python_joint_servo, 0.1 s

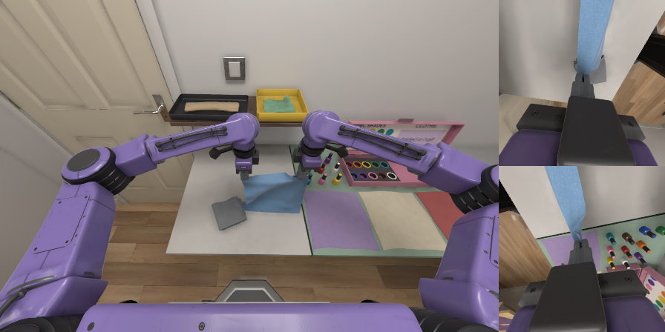R joints 101 50 83 107 -49 -108 3, 486 -186 205, 1 -1 -100, 100 -3 1, 3. L joints 92 21 92 93 -51 -113 19, 483 16 200, 0 0 -100, -100 0 0, 2. Torso joints 746. Base. Head 0 50. Camera 127 0 678, 64 0 -77, 0 -100 0
right.servo_j([1.757, 0.869, 1.443, 1.867, -0.858, -1.884, 0.049])
right.gripper.move(0.003)
left.servo_j([1.600, 0.373, 1.611, 1.626, -0.893, -1.980, 0.335])
left.gripper.move(0.002)
torso.move(0.746)
base.move(0.000, 0.000, 0.000)
head.move(-0.001, 0.872)

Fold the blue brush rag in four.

right.servo_j([1.757, 0.870, 1.442, 1.868, -0.858, -1.884, 0.050])
right.gripper.move(0.001)
left.servo_j([1.600, 0.372, 1.611, 1.625, -0.894, -1.980, 0.335])
